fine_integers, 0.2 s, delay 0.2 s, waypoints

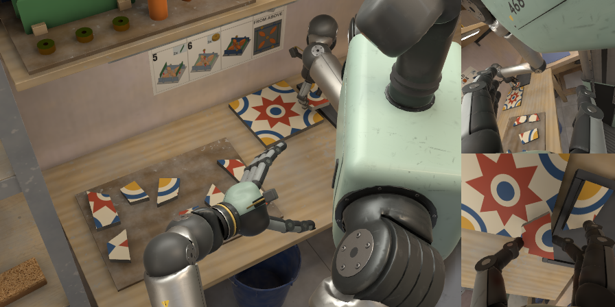R 167 -602 78, 1 0 -100, -53 -85 0, 45, tips 0 -33 145, 23 79 145, 0 29 146, -23 84 143. L 203 -27 371, -63 -74 -25, -53 64 -56, 126, tips 0 76 145, 23 -74 147, 0 -74 147, -23 -74 147. Camera 207 641 1190, 10 -66 -74, -99 -16 0
16682,-60246,7783,-30159,8739,-163,4463,0,-3291,14451,2303,7943,14477,0,2942,14634,-2303,8417,14300,20319,-2687,37075,2469,-19376,10189,12610,0,7575,14486,2303,-7409,14653,0,-7409,14653,-2303,-7409,14653

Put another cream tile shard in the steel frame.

9578,-66428,6783,-28308,13785,-41,3042,0,-2364,14266,2303,7933,14484,0,1699,14365,-2303,8931,13905,20338,-2647,37074,2577,-19374,10280,12610,0,7576,14485,2303,-7410,14652,0,-7410,14652,-2303,-7410,14652
